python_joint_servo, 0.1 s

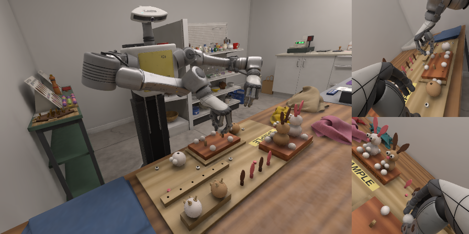R joints 85 41 -93 120 40 -73 100, 606 6 113, 3 0 -100, 98 19 3, 16, tips 16 33 134, 25 64 135, 6 66 135, -11 46 60. L joints 19 75 -19 130 84 -50 7, 531 276 138, 1 -26 -97, -71 67 -19, 44, tips 14 -21 134, 26 -81 135, 7 -81 135, -11 -43 72. Torso joints 679. Base. Camera 1024 -452 441, -79 47 -39, 55 83 -9
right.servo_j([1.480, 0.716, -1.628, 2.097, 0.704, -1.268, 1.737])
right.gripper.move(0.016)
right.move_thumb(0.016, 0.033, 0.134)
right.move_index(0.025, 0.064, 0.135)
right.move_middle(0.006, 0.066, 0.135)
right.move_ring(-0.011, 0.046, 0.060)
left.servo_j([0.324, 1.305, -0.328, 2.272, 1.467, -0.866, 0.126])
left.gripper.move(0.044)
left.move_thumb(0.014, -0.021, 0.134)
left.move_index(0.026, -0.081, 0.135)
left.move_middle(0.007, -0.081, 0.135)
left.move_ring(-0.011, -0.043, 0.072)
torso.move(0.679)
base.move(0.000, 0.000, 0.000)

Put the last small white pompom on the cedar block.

right.servo_j([1.480, 0.650, -1.637, 2.144, 0.671, -1.305, 1.772])
right.gripper.move(0.001)
right.move_thumb(0.017, 0.046, 0.130)
right.move_index(0.024, 0.059, 0.134)
right.move_middle(0.007, 0.059, 0.132)
right.move_ring(-0.011, 0.045, 0.061)
left.servo_j([0.324, 1.305, -0.327, 2.273, 1.466, -0.866, 0.128])
left.move_ring(-0.011, -0.044, 0.071)
